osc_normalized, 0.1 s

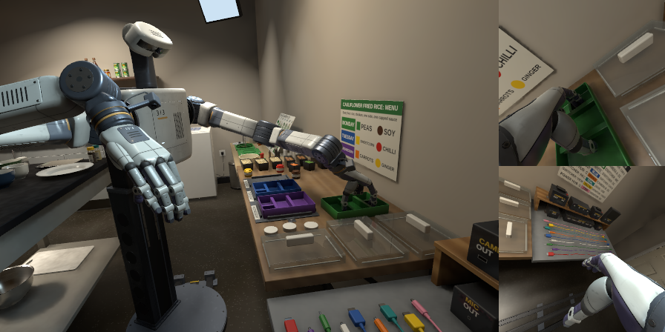R 440 -420 231, 0 0 -100, 98 -18 0, 96, tips 15 -12 123, 21 106 124, 4 106 125, -13 107 122, -28 104 102. L 746 120 24, 0 0 -100, -83 -56 0, 81, tips 15 1 124, 23 -95 126, 6 -95 126, -10 -40 66, -21 -39 60. Base. Camera 758 -730 400, -40 87 -27, 91 40 -7

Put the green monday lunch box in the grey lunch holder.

[0.000, 0.000, 0.000, 0.000, 0.000, 0.000, -1.00, 0.000, 0.000, 0.000, 0.000, 0.000, 0.000, 0.000, 0.000, 0.000, 0.000, 0.000, 0.000, 0.000, 0.000, 0.000, 0.000, 0.000, 0.000, 0.000, 0.000, 0.000, -0.46, 0.000, -0.070, 0.000, 0.001, 0.061, 0.002, 0.000, 0.064, 0.000, 0.000, 0.000, 0.000, 0.000, 0.000, 0.000, 0.000, 0.000, 0.000]
